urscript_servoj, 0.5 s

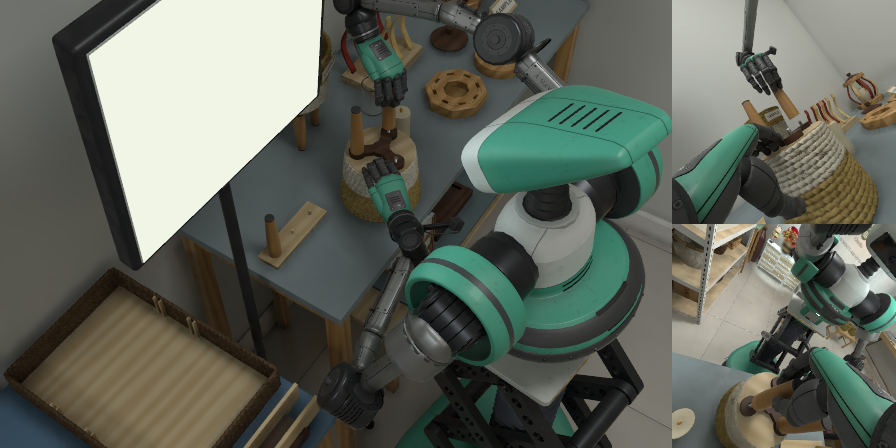R joints 122 8 -146 43 163 -116 -152, 520 -172 268, -1 1 -100, -99 16 1, 15, tips 15 33 124, 21 62 125, 4 64 126, -12 56 122, -27 59 109. L joints 29 32 -67 121 138 44 -102, 441 -79 115, 64 -42 -65, -59 28 -76, 78, tips 15 0 124, 21 -93 125, 4 -94 125, -12 -94 121, -28 -95 107. Torso joints 274. Base. Camera -351 832 1506, 45 -43 -78, -72 -69 -4
servoj([2.1350, 0.1468, -2.5492, 0.7430, 2.8428, -2.0188, -2.6616]) # right
rq_move(216) # right
set_thumb([0.015, 0.033, 0.124]) # right
set_index([0.021, 0.062, 0.125]) # right
set_middle([0.004, 0.064, 0.126]) # right
set_ring([-0.012, 0.056, 0.122]) # right
set_little([-0.027, 0.059, 0.109]) # right
servoj([0.4981, 0.5583, -1.1773, 2.1136, 2.4107, 0.7713, -1.7845]) # left
rq_move(48) # left
set_thumb([0.015, 0.000, 0.124]) # left
set_index([0.021, -0.093, 0.125]) # left
set_middle([0.004, -0.094, 0.125]) # left
set_ring([-0.012, -0.094, 0.121]) # left
set_little([-0.028, -0.095, 0.107]) # left
set_torso([0.274])
set_base([0.000, 0.000, 0.0000])

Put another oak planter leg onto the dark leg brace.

servoj([2.1189, 0.1404, -2.5631, 0.7279, 2.8274, -2.0199, -2.6964]) # right
rq_move(254) # right
set_thumb([0.017, 0.055, 0.116]) # right
set_index([0.020, 0.048, 0.120]) # right
set_middle([0.005, 0.051, 0.121]) # right
servoj([0.5001, 0.5587, -1.1798, 2.1040, 2.4294, 0.7723, -1.7872]) # left
rq_move(88) # left
set_thumb([0.015, 0.000, 0.125]) # left
set_index([0.022, -0.092, 0.126]) # left
set_middle([0.004, -0.082, 0.125]) # left
